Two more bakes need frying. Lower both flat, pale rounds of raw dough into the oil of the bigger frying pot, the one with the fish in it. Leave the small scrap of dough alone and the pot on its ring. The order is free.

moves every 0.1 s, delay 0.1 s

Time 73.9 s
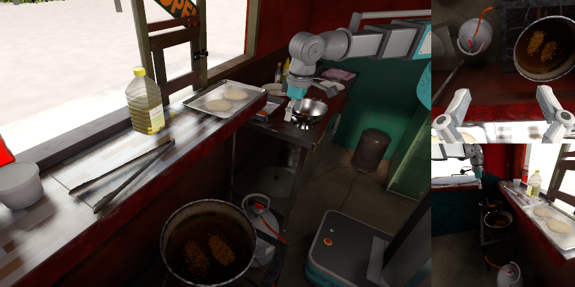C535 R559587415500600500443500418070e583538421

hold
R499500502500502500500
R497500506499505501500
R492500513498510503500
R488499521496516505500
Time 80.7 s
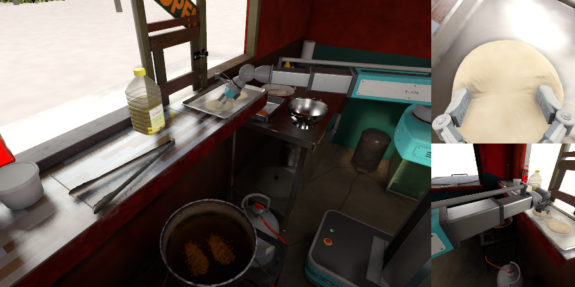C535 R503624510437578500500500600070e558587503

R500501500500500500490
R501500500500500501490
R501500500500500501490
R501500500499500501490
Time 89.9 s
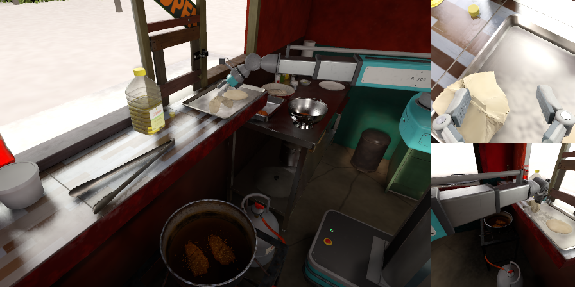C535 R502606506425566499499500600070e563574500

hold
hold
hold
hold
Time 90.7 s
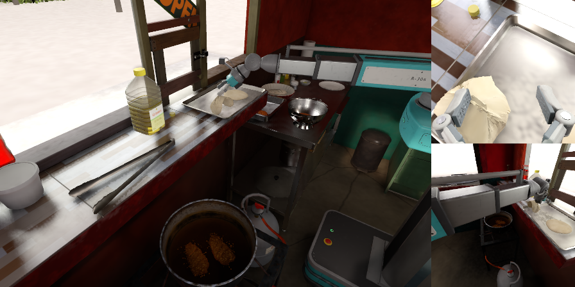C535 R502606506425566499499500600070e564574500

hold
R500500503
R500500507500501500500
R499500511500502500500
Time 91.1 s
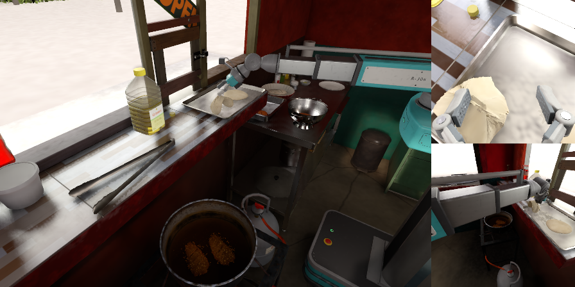C535 R502606508425566499499500600070e563574501

R499500513
R500501514500502499500
R500502515500502498500
R499504514500502496500
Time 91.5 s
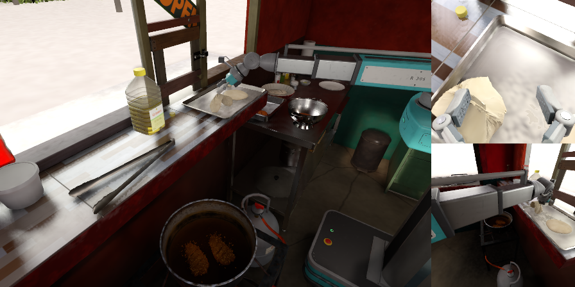C535 R502607514425567502502500600070e562574505

R499507512500501494500
R500510509500501491500
R500513506500501489500
R499514503499501487500
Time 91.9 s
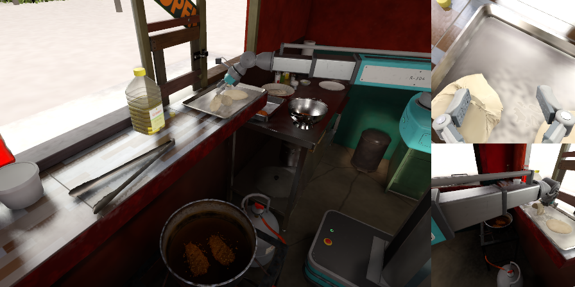C535 R502611518434575502503500600070e558574508

R499514502499501486500
R500512501500500487500
R500509500500500490500
hold
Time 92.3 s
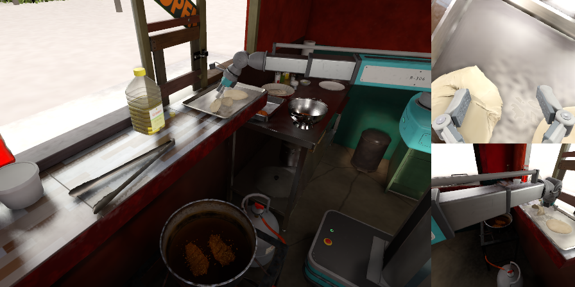C535 R502616518448586502504500600070e551574509

R500502500500500498500
hold
hold
R498501500500500499500
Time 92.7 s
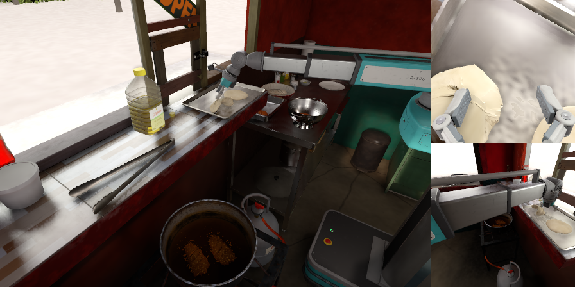C535 R501616518450586502504500600070e550574509

R496502500500500498500
R493503501500500496500
R492505501500500494500
R493506501500500492500
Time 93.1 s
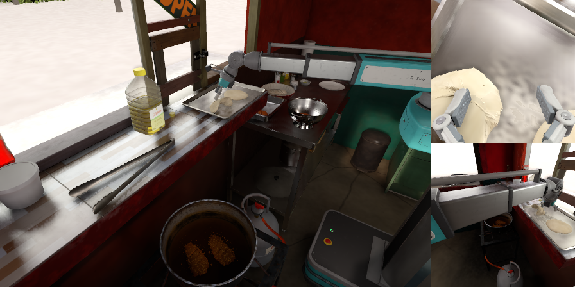C535 R499618519455589502504500600070e545574510

R494506501499500492500
R495505502499500492500
R496505502500500492500
R496505501500500491500
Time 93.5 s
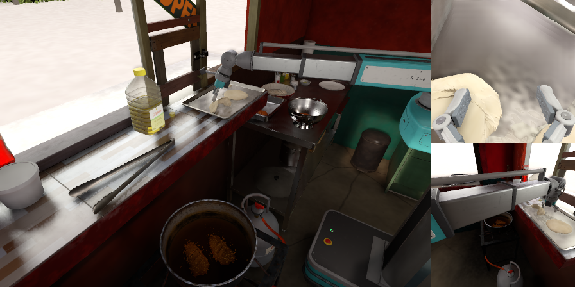C535 R497620519466594501504500600070e537574511

R497504500500500491500
R497504500500500492500
R498503501500500492500
R498502501500500493500
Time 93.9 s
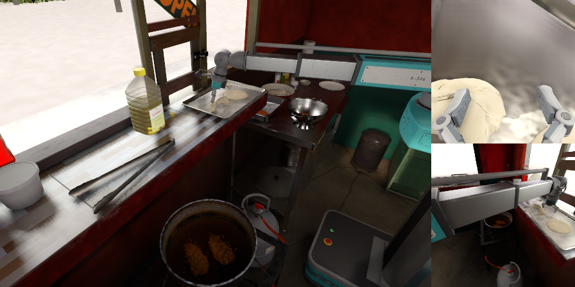C535 R496622520478598500504501600070e531574512

R499502500501500495500
hold
hold
hold
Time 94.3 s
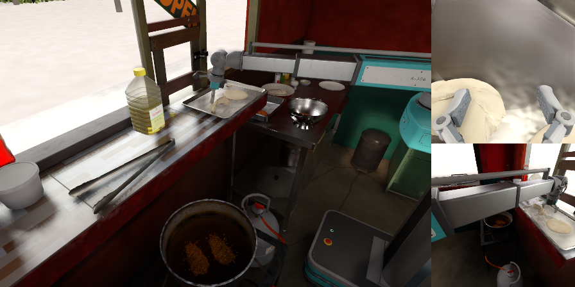C535 R496622520482598501504500600070e528574512

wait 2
R500499500500500501500
R501499500500500504500
R503498500501500507500
R505496499501500508500
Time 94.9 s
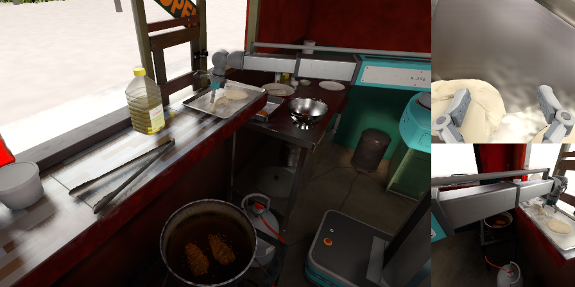C535 R496622520477597501504500600070e531574511

R507495499501500509500
R508495499500500509500
R510496499500501507500
R511498499501501504500
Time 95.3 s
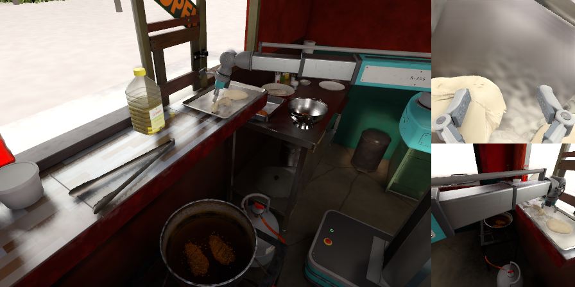C535 R500620519466594501505500600070e540574511

R511500498500500500500
R511502498500500496500
R510504499500500493500
R508504499500500491500
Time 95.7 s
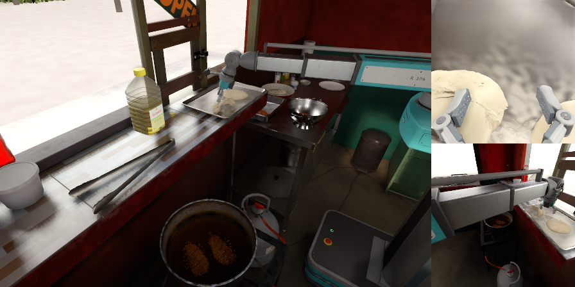C535 R504621518470595502505500600070e543574510

R505503499500500492500
R504502499500500494500
hold
hold
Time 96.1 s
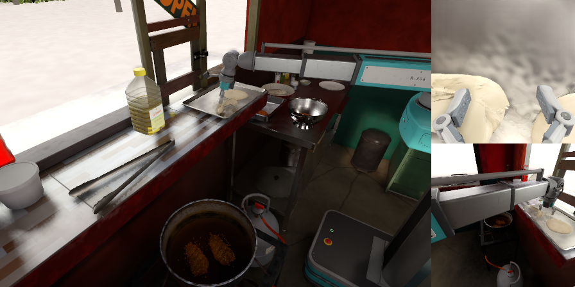C535 R506622518478597501505500600070e541574510

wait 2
R500498500500499503500
R501497500500499507500
R502494500500499512500
R501491500500499515500
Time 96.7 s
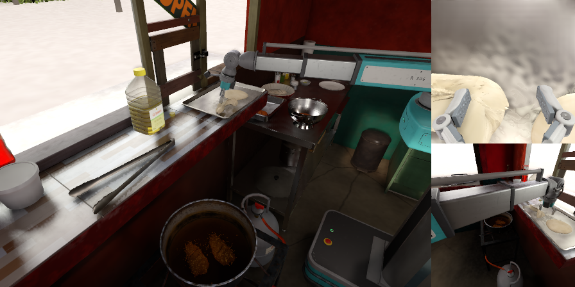C535 R506621518470596501504501600070e546574510

R501488500501499517500
R502486500501500517500
R502485499501500517500
R501484499501500516500
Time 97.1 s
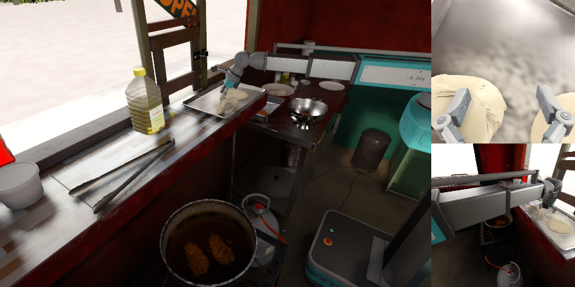C535 R507616518448585502504500600070e557574509

R501486500501501513500
R501490501500501509500
R501494501500500505500
hold
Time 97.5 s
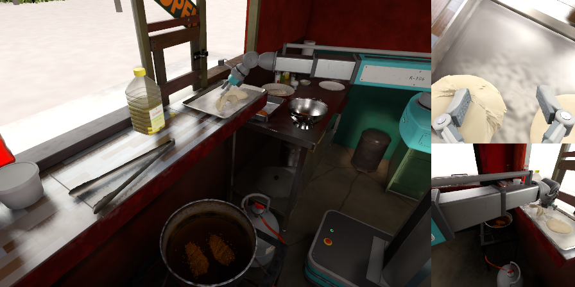C535 R507611518434575503504500600070e563574508

hold
hold
hold
hold
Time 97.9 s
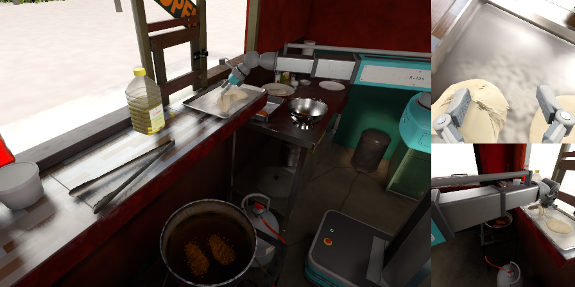C535 R507611518433574503504500600070e563574508

hold
hold
hold
R499494499500498505500
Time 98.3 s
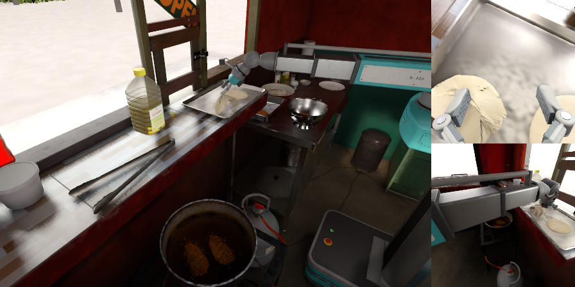C535 R507611518433575503504500600070e563574508

R496488500500497510500
R492485505500498511500
R487486509500500511500
R480489514500501508500
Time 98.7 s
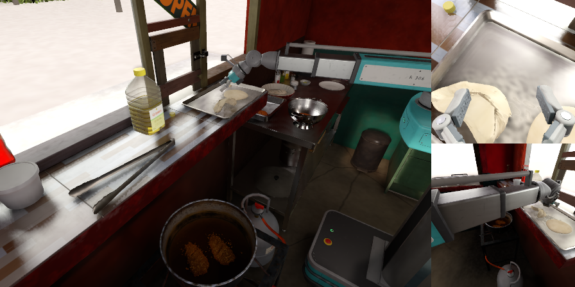C535 R503605520423564501502500600070e565574511

R475493518500501505500
R471497521500502502500
R470502521500502499500
R473506518500501496500
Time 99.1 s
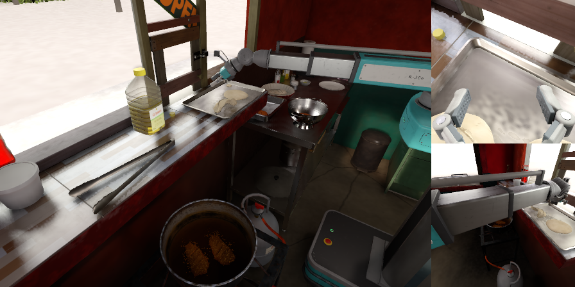C535 R491604529421561503504500600070e553574518

R478509515499501493500
R485512510499501491500
R492513505500501490500
R500511500500500492500
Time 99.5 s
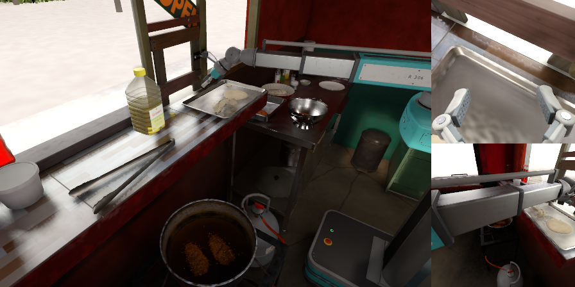C535 R484609533429571503505500600070e542574522

R507507496500499494500
R511505493500499495500
R512504491500500496500
R512504491500500496500
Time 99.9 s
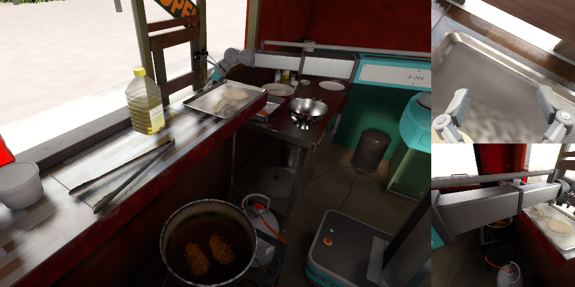C535 R488611531435576503504500600070e543574520

R513504491500499496500
R513505491500499495500
R512506491500500494500
R510506493499500494500
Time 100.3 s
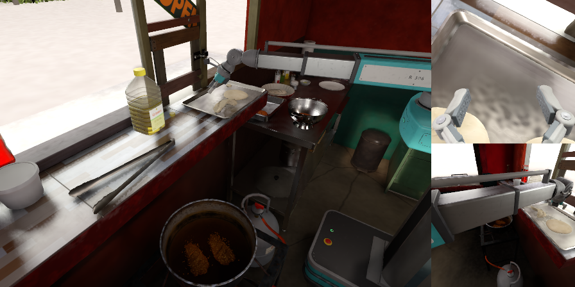C535 R494614527441581502504500600070e546574517

R508505494499499494500
R505503497500499496500
hold
hold
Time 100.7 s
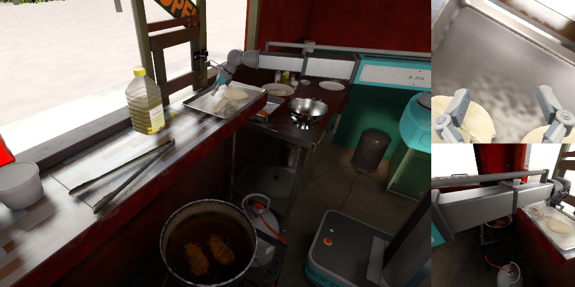C535 R496615525446584501503500600070e546574516

hold
R500499499503500501460
R502497498508499502460
R504494495515497504460
R507490493520495506461
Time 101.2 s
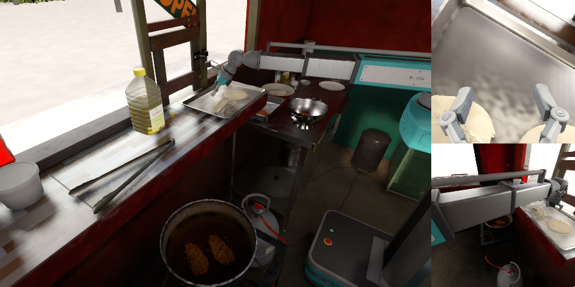C535 R496614524443581510501488599057e548574511

R509487490523494506500
R510486488524493505500
R511486487524492503500
R512485485524491502500
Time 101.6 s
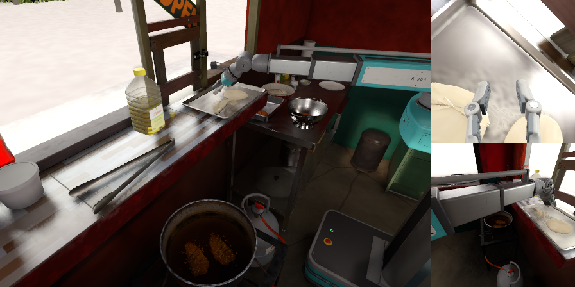C535 R501608519435570530492454589025e557574498

R513484484524491502500
R514484483523491501500
R515484482523491500500
R516483480523491499500
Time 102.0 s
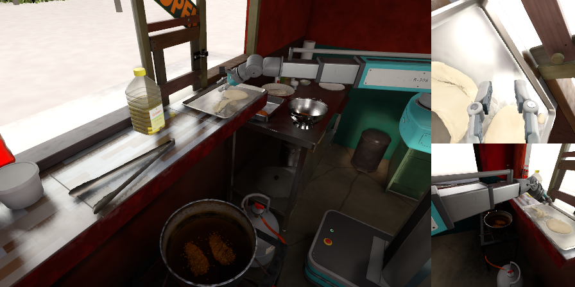C535 R507602512429556543482427565025e566574486

R517483479524492498500
R517483479523492498500
R516485480520492498500
R515487483518494498500
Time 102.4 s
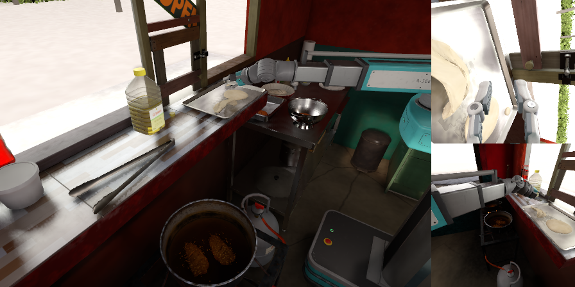C535 R514595503425542551473410534025e576574475

R510490488513496499500
R505494492508497499500
R502497497
R501499499
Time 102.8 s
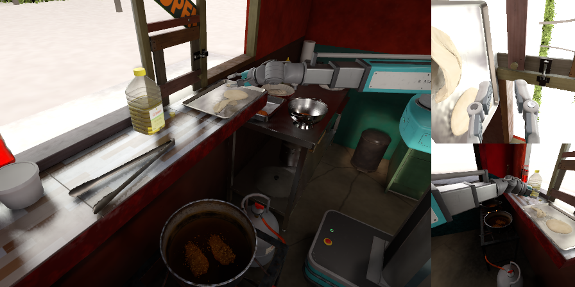C535 R517592499423536553470407520025e580574471

hold
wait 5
R500501500
R500507500e500508500
R500516500e500516500
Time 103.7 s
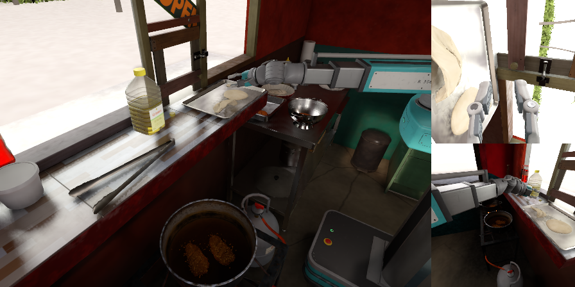C535 R517593499423536553470407520025e580575471

R500523500e500521500
R500527500e499522500
R500527500e499522500
R500526500e499522500
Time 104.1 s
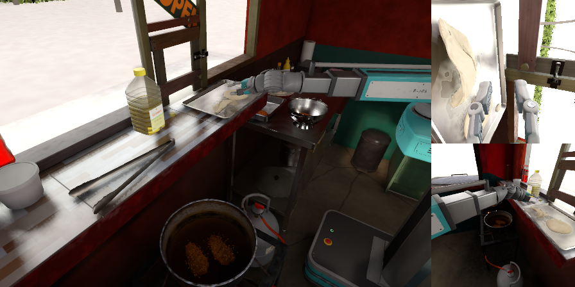C535 R517603499424537552469407521025e580585471

R500525500e500522500
R500524500e500521500
R500521500e501522499
R500513500e501517499
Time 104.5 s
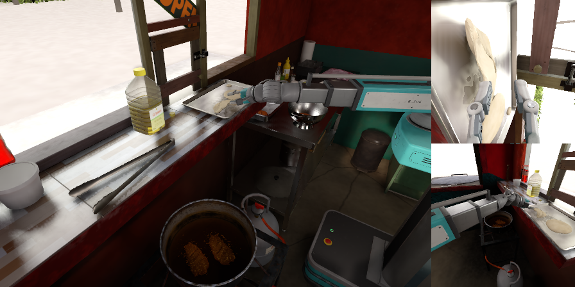C535 R517613499423537553470407521025e580595471

Re501507499
hold
hold
hold
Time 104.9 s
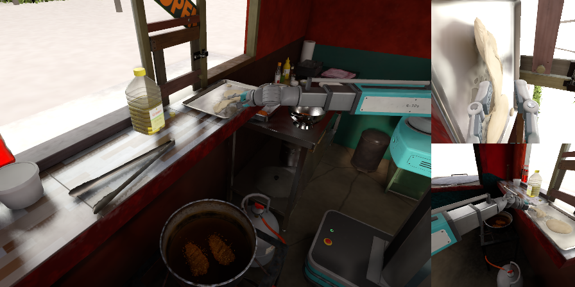C535 R517614499423536553470407520025e580597471

R499504501499500498500
R498508503498500496500
R495508505497500496500
R493507506497500496500
R492506506498500497500
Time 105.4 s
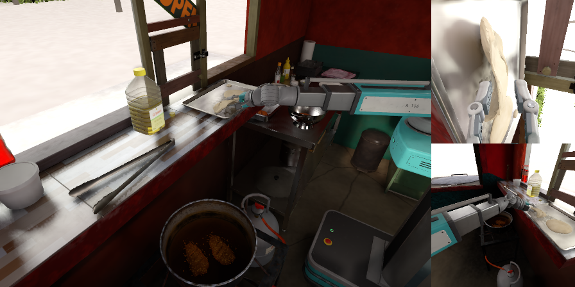C535 R516617500425541551466409523025e577597473

R491504507498500498500
R491503506499500498500
R492502505
R494501503
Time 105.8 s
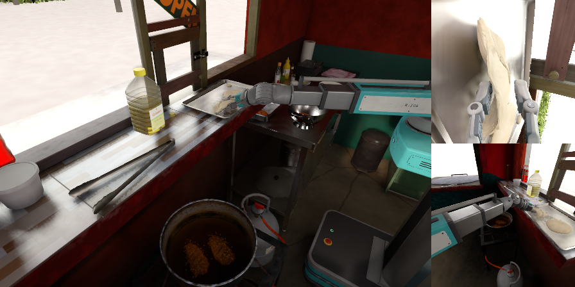C535 R512619503426545551463411525025e572597475

R497500502499500500500
R499500501
hold
hold
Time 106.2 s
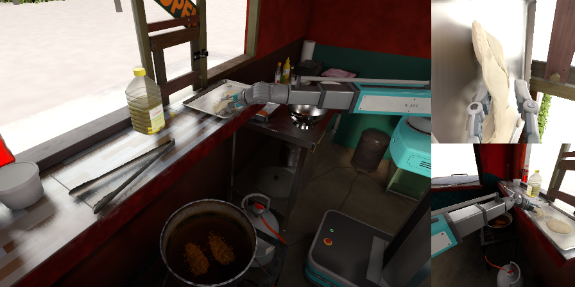C535 R511619504427546550462411526025e571597476

R500500500500500500481
hold
hold
hold
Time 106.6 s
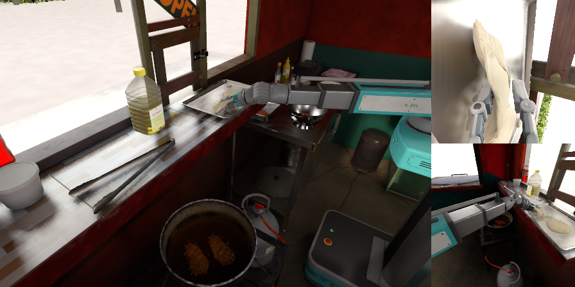C535 R511619504427546550462411526013e571597476

hold
hold
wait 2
R500500500500500500497
hold
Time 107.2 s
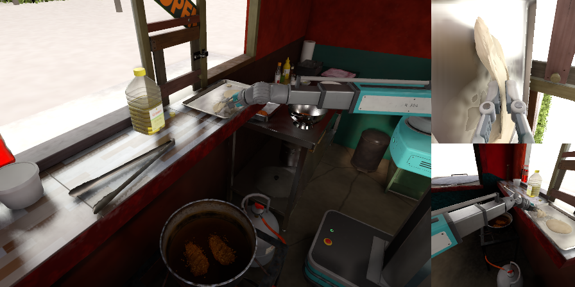C535 R511619504427546550462411526004e571597476

hold
R500500500500500500505
hold
hold
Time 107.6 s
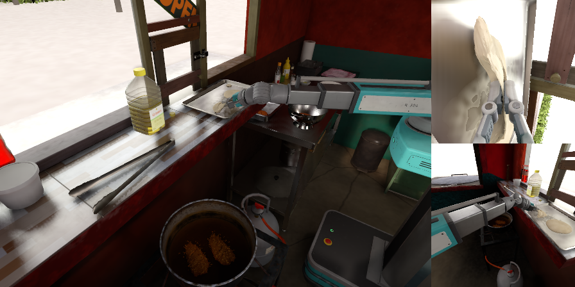C535 R510619504427546550462411526001e571597476

hold
hold
R500500500500500500497
hold
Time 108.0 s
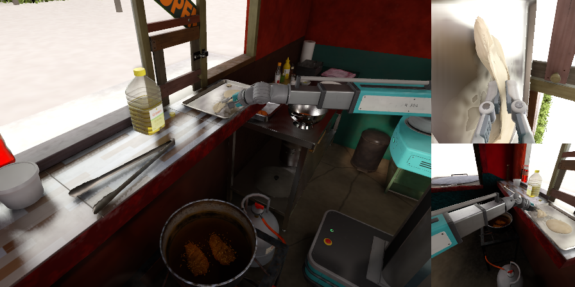C535 R510619504427546550462411526005e571597476

hold
hold
R501500500501500500506
hold
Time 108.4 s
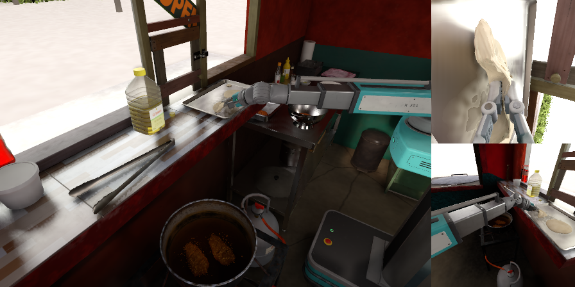C535 R510619504427546550462411526002e571597476

R500500500500500500497
hold
hold
hold
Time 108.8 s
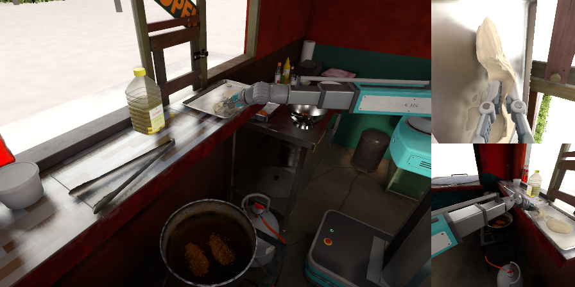C535 R510619504427546550462411526002e571597476

R500500500500500500505
hold
R500499500
R500495500500500501497e501496500
